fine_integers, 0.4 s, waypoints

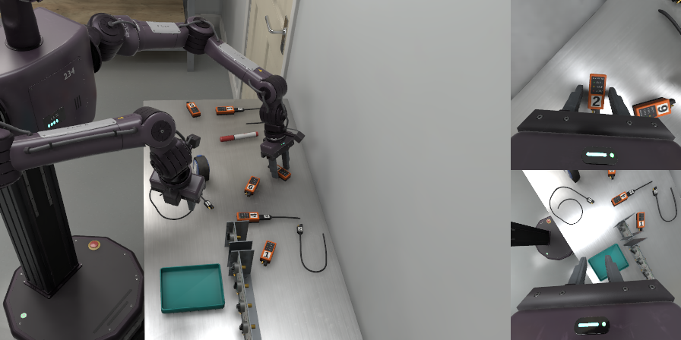R 502 -19 264, -5 28 -96, 98 21 1, 34. L 564 442 18, 30 -6 -95, -20 -98 0, 48. Base. Camera 947 -663 1182, -28 65 -71, 87 48 10
50237,-1870,26363,-18271,-22700,-2710,3389,56357,44219,1752,30567,-3027,4812,4781,0,0,0

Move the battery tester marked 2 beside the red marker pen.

50262,-1862,26345,-18272,-22711,-2719,3389,56410,44196,1795,30546,-3031,4922,0,1,-4,0
